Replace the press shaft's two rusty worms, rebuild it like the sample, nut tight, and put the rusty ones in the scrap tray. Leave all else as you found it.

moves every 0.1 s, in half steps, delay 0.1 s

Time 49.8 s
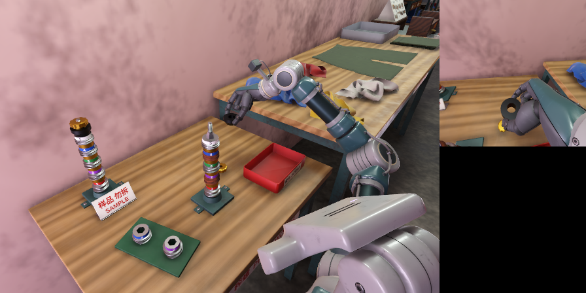C534 R507600441448582477459500591029t515516624i515576625m506545563r490542556l478542551e599606392

R523594556
R522594554500500500500
R522592554
R521592552
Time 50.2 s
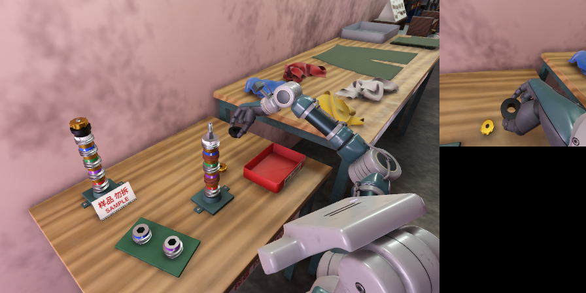C534 R511619453448582476459500591029t515516624i515576625m506545563r490543556l478542551e602614391

R519592546
R514590533
R508582516502500499500
R506566504
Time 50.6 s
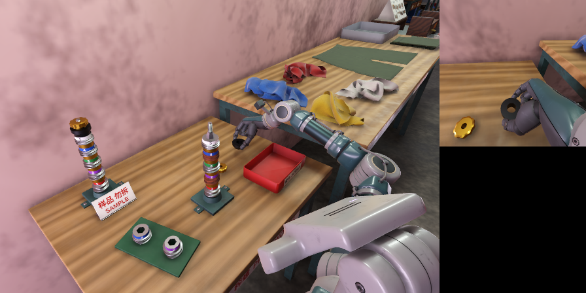C534 R514638462447582476459500591029t515516624i515576625m506545563r490543556l478542551e604618391

R504544499
R501524497
hold
hold
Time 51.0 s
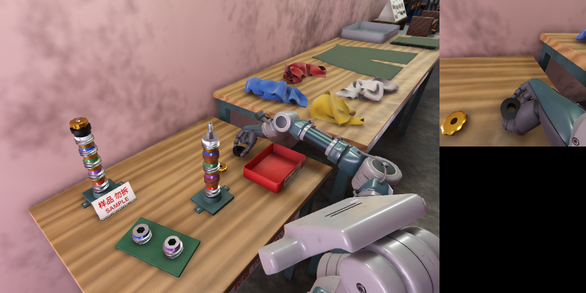C534 R515645462447582477459499591029t516516624i515575625m506545563r490543556l478542551e605620390

Rt498521496
hold
R500508496t498516497i501485497
R500510496t500505500i501495500
Rt501499500i500501500
